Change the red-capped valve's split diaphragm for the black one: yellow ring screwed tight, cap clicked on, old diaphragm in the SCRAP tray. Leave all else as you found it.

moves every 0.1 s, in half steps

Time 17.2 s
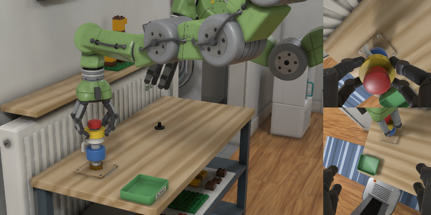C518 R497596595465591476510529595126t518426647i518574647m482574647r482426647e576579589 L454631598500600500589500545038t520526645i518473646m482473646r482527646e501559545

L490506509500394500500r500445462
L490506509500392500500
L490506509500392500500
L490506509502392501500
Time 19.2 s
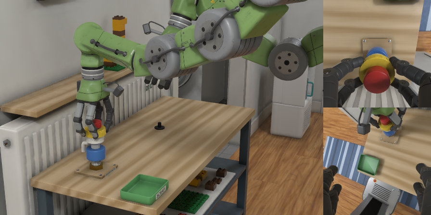C518 R497595595465591476510529595126t518426647i518574647m482574647r482426647e576579589 L454631598500600500464500407038t520526645i518472646m482473646r482527646e501567544

L490506509500392500500
L490504509499394502500
L490504509499394502500
L490504509500392500500
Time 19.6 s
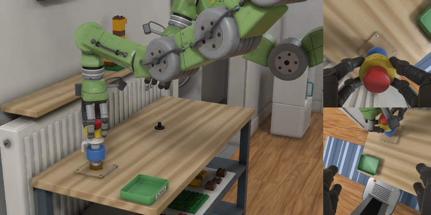C518 R497595595465591476510529595126t518426647i518574647m482574647r482426647e576579589 L454631598499600500539500408038t520526645i518472646m482473646r482527646e502569544

L490504509500392500500
L490504509500392500500
L490504509500416500500
L490506509500458500500
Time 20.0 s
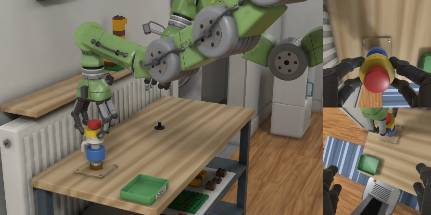C518 R497596595465591476510529595126t518426647i518574647m482574647r482426647e576579589 L454631598499600500588501452038t520526645i518473646m482473646r482527645e501569544

L490506509500488500500
Li501556462m501556462r501445462
Li501556462m501556462r501445462
Lt499478491i501534486m501534486r501467486
Lt500499500i500501500m500501500r500499500
L490506509498504499500t500501500i500499500m500499500r500501500
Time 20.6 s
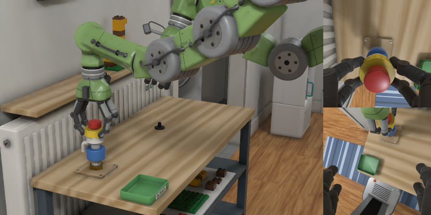C518 R497595595465591476510529595126t518426647i518574647m482574647r482426647e576579589 L454631598499600500593501462039t520527645i518472646m482472646r482528646e501569544

Lt500501500i500499500m500499500
L490508509500506500500t500501500i500499500m500499500r500500499
L490508509500508500500t500501500i500498500m500498500r500501500
L490508507498532499500t499507500i500492500m500492500r500506500
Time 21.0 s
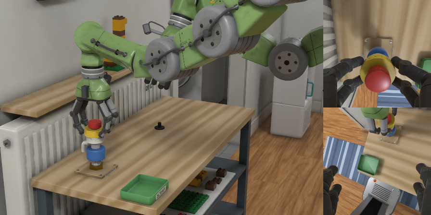C518 R497595595465591476510529595126t518426647i518574647m482574647r482426647e576579589 L454630598499600500591501459045t520530646i518470646m482470646r482532646e501569544

L492508508498570499500t499509500i500493500m500491500r500507500
L492510508498598499500t498508500m500494500r500506500
L492512508498608499500t499502500r500503500
L490510507500610500500r500500501
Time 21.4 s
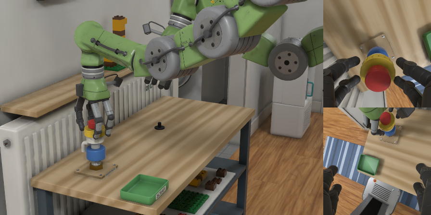C518 R497596595465591476510529595126t518426647i518574647m482574647r482426647e576579589 L454630599499600500559500419060t519539646i518463646m482462646r482538646e501568544

L490510507498610499500
L490508507498610499500
L492508508498610499500t500500501
L490510507500610500500
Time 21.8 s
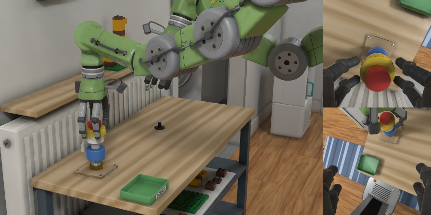C518 R497596595465591476510529595126t518426647i518574647m482574647r482426647e576579589 L454630598500600500475500403059t518538646i518463646m482462646r482538647e501567544

L490510509500610500500
L490508509498610499500
L492508508497610501500
L490508507499610502500
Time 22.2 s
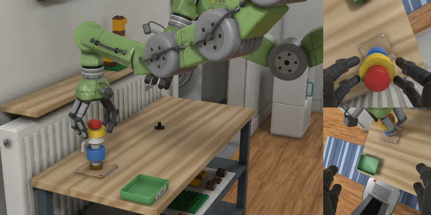C518 R497596595465591476510529595126t518426647i518574647m482574647r482426647e576579589 L454630599499600500414500450059t518538647i518463646m482462646r482538647e501566544

L490510507500610500500
L490508509498610499500
L491508509498610499500
L491508509500610500500
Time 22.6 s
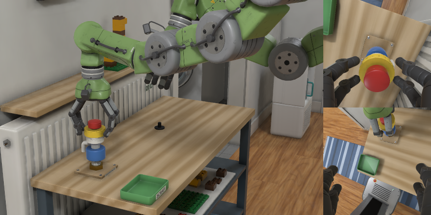C518 R497595595465591476510529595126t518426647i518574647m482574647r482426647e576579589 L454630598500600500401500516059t518538647i518463646m482462646r482538647e501565545

L490510507500608500500
L490510507498610499500
L490508507497610501500
L490508509500610500500
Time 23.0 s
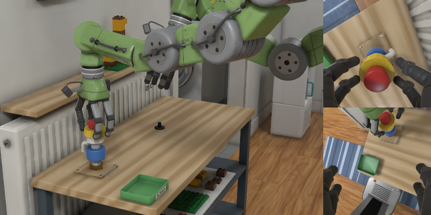C518 R497595595465591476510529595126t518426647i518574647m482574647r482426647e576579589 L454630598500600500450500587059t518538647i518463646m482462646r482538647e501564545

L492510508500610500500
L490508509500610500500
L492508508500610500500
L490508509500608500500
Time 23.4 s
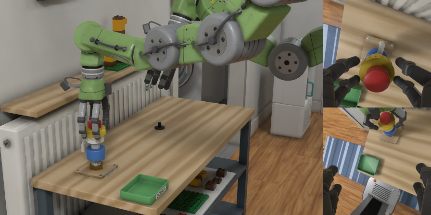C518 R497595595465591476510529595126t518426647i518574647m482574647r482426647e576579589 L454630598500600501526500597059t518538647i518463646m482462646r482538647e501562544

L490510507498610499500
L490508509497586501500
L491508509500544500500
hold
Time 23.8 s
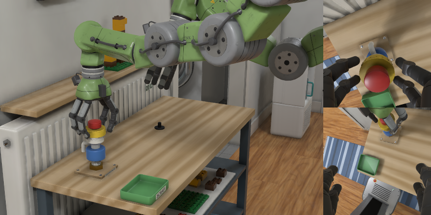C518 R497596595465591476510529595126t518426647i518574647m482574647r482426647e576579589 L454630599499600500575500566059t518538647i518463646m482462646r482538647e501561545

L490510507500502500500
hold
hold
R494508504502502501500t500505500i500495500m500495500r500505500 L490508509500498500500t500494499i500505500m500505500r500494499
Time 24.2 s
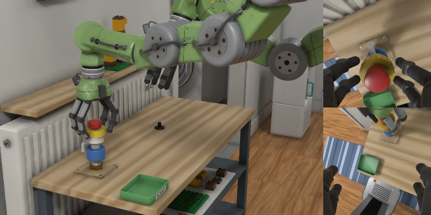C518 R497595595465591476510529595126t518426647i518574647m482574647r482426647e576579589 L454630598499600500575500566059t518538647i518463646m482462646r482538647e501561545

R493514510505506504500t500511500i500489500m500489500r500511500 Lt500488499i500511500m500511500r500489499
R493522516510512511500t500512500i500489500m500489500r500511500 L492510508498496499500t500488500i500512500m500512500r500488500
R491530525515516515500t500510499i500489499m500489499r500511499 L492510508498494499500t500495499i500507499m500507499r500493499
R491534529519520517500t500507500i500489500m500489500r500511500 L490510507500488500500t500482494i500527490m500528490r500471490
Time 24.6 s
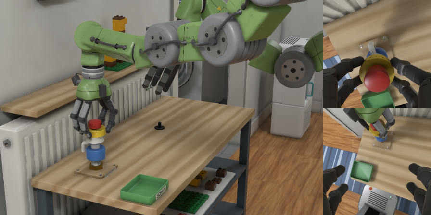C518 R496600600456589487516522596104t518440647i518560647m482560647r482440647e580583587 L454630598499600500573500569043t518529646i518471647m482470647r482530647e501561545

R492538534521524518500t500505500i500489500m500489500r500511500 L490510507500476500500t500465483i500548473m500550473r500451472e526514481
R490540533522524521500t500505500i500488500m500488500r500512500 L490508507500448500500t500456475i500558459m500559459r500442458e526510481
R490538533522524521500t500506500i500489500m500489500r500511500 L490506509500420500500i500556460m500557460
R490538533522524521500t500507500i500489500m500489500r500511500 L491506509500404500500t499459476i500556461m500556461r500443460
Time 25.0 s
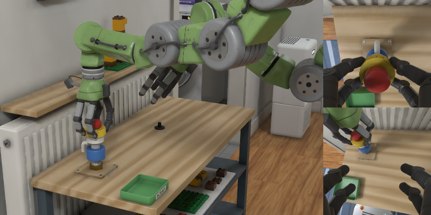C518 R495606607444582508531512595083t518447647i518546647m482546647r482454647e589591583 L454631598499600500538500593037t520526645i518473645m482473645r482528645e501560545

R489538535521524522500t500508500i500488500m500488500r500512500 L491506509500396500500
R490542533522522521500t500509500i500488500m500488500r500512500 L490506509500394500500
R490540533522522521500t500509500i500488500m500488500r500512500 L490506509501394498500
R491536531522522521500t500509500i500488500m500488500r500512500 L490506509502394501500
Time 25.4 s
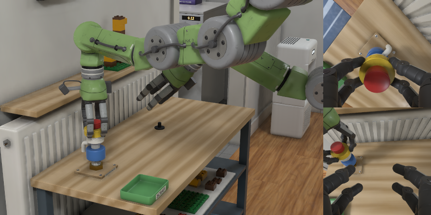C518 R493613615435570529544504590059t518458647i518533647m482533647r482467647e598595580 L454630598500600500464500593037t520526645i518473645m482472645r482527645e501562545

R492534527519520517500t500510500i500488500m500488500r500512500 L491506509502394501500
R493528521514514513500t500512500i500489500m500489500r500511500 L491506509500394500500
R492520514509508509500t500512500i500494500m500494500r500506500 L490506509500394500500
R495512506505504504500t500512500i500496500m500496500r500504500 L491506509500394500500
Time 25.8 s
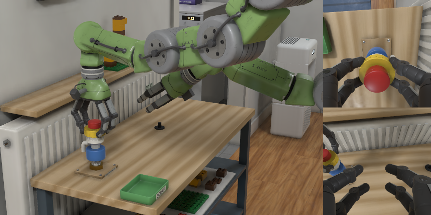C518 R492617619433562541552500585034t518472647i518521647m482521647r482479647e603597580 L454630598500600500409500542037t520526645i518473645m482472645r482527645e501564545

Rt500504499i500493498m500493498r500507498 L491506509502394501500
Rt500518494i500472488m500472488r500528488 L491506509500394500500
Rt500504500i500501500m500501500r500499500 L490506509500394500500
Rt500511497i500489496m500489496r500511496 L490506509499394502500
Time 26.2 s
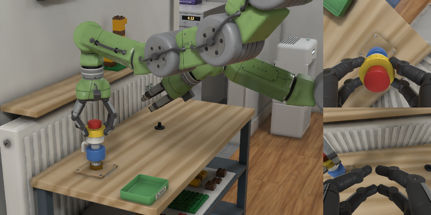C518 R492617619433561541552500585009t518484645i518509643m482509643r482491643e603597580 L454630598500600500405500468037t520526645i518473645m482472645r482527645e501566544

Rt500495503i500515506m500513505r500487505 L491506509499394502500
Ri500510503 L490506509500394500500
L490506509500394500500
Rt500498501i500505501 L490504509499394502500
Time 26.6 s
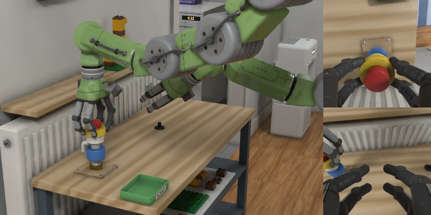C518 R492617619433561541552500585022t518480646i518518646m482518646r482482646e603597580 L454630598500600500446500416037t520526645i518473645m482472645r482527645e501568544

Rm500502500 L490504509499392502500
Rr500499500 L490506509500394500500
L490506509500394500500
L490506509500394500500
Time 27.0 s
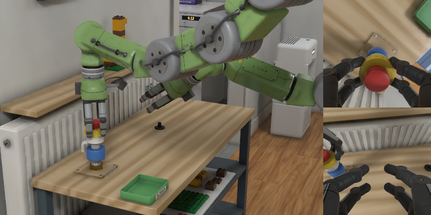C518 R492617619433561541552500585024t518480647i518520647m482520647r482480647e603597580 L454630598500600500529500404037t520526645i518473645m482472645r482527645e501569544

L490504509500394500500
L490504509498394499500
L490504509498402499500
L490504507500436500500
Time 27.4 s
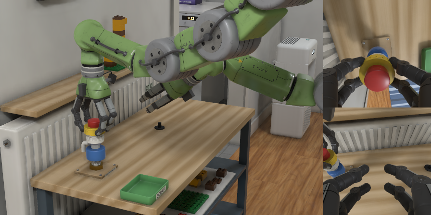C518 R492617619433561541552500585024t518480647i518520647m482520647r482480647e603597580 L454629599500600500581500441037t520526645i518473645m482472645r482527645e501569544

L490506507
L490506507498496499500t498460477i501556461m501556460r501444460
Li501556461m501556460r501444460
Li501556461m501556460r501444460
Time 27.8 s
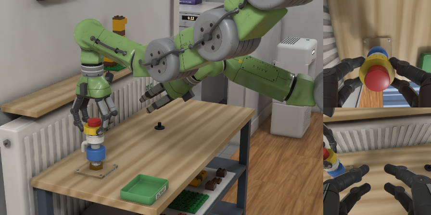C518 R492617619433561541552500585024t518480647i518520647m482520647r482480647e603597580 L454629598500600500587500451037t519526645i518473645m482472645r482527645e501569544

Li501556461m501556460r501444460
Li501556461m501556460r501444460
Li501556461m501556460r501444460
R496506500 Li501556461m501556460r501444460
R493508501 Li501556461m501556460r501444460
Li501556461m501556460r501444460
R496506500 Li501556461m501556460r501444460
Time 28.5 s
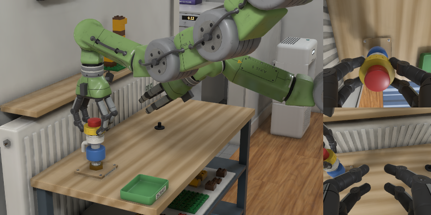C518 R492618619433561541552500585024t518480647i518520647m482520647r482480647e603597580 L454629598500600500587500451037t519526645i518473645m482472645r482527645e501569544

Li501556461m501556460r501444460
Li501556461m501556460r501444460
L490504507i501556461m501556460r501444460
L490494507i501556461m501556460r501444460
L490476507i501556461m501556460r501444460
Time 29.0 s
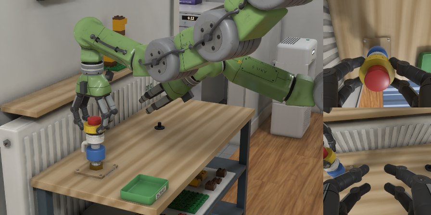C518 R492618619433561541552500585024t518480647i518520647m482520647r482480647e603597580 L454627598500600500587500451037t519526645i518473645m482472645r482527645e501569544

L485450504i501556461m501556460r501444460
R494504499 L475428498i502556461m501556460r501444460
R484506493500498500500 L453424483i502556461m502556460r501444460
R469506482500494500500 L433430473i502556461m502556460r502444460
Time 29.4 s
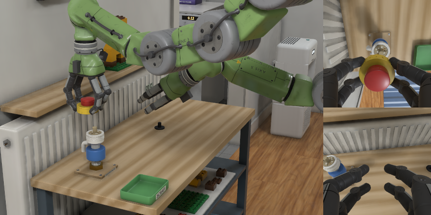C518 R490618618432561541552500586024t518480647i518520647m482520647r482480647e602597580 L449611595499600500587501451037t519526645i518473645m482472645r482527645e498565544

R443506466499490502500 L423440466i502556461m502556460r502444460
R420506453501486503500 L424452468i502556461m502556460r502444460
R407508443501482503500 L440470478i502556461m502556460r502444460
R404508440501482503500 L459484488i502556461m502556460r502444460
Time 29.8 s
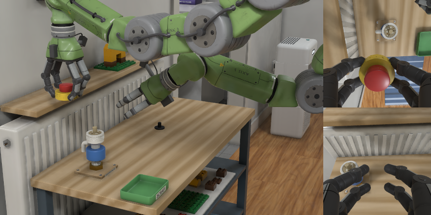C518 R474618607427560534543500590024t518480647i518520647m482520647r482480647e592598582 L437601588500600500587500451037t519526645i518473645m482472645r482527645e490557542

R408508441501482503500 L477498498i502556461m502556460r502444460
R417506450501482503500 Li502556461m502556460r502444460
R439506464501486503500 Li502556461m502556460r502444460
R462506477499492502500 L489508510i502556461m502556460r502444460
